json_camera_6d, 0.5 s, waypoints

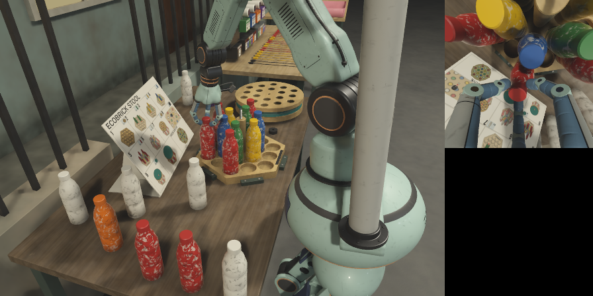R -57 -98 1172, -9 77 63, -7 63 -78, 30, tips 0 -25 146, 20 11 146, -20 11 145. Base. Camera 724, -4 -84 -54
{"arm": {"position": [-0.057, -0.098, 1.172], "rotation": [0.993, 0.115, 0.008, -0.066, 0.626, -0.777], "gripper": 0.030, "thumb": [0.000, -0.025, 0.146], "index": [0.020, 0.011, 0.146], "middle": [-0.020, 0.011, 0.145]}, "base": [0.000, 0.000, 0.000]}

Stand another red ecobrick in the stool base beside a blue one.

{"arm": {"position": [-0.059, -0.112, 1.160], "rotation": [0.993, 0.115, 0.008, -0.066, 0.626, -0.777], "gripper": 0.044, "thumb": [0.000, -0.031, 0.146], "index": [0.027, 0.015, 0.146], "middle": [-0.027, 0.015, 0.145]}, "base": [0.000, 0.000, 0.000]}
